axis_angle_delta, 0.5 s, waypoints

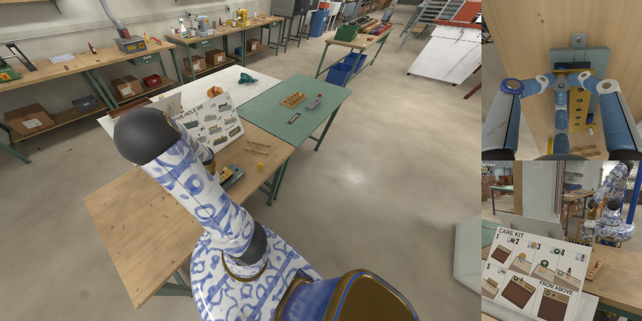R 358 -107 69, 0 0 -100, 85 -53 0, 18, tips 0 -18 145, 15 9 145, -14 7 146. Base. Camera -8 93 760, 44 -48 -76, -74 -68 0

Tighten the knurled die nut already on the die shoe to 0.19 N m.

position: 0.1 0.3 0.2; rotation: 0.00 0.00 -1.00 60.8; gripper: 0.3; thumb: 0.0 1.4 -0.7; index: -1.6 -1.0 -1.0; middle: 2.0 -0.8 -1.1
base: 0.0 0.0 0.0
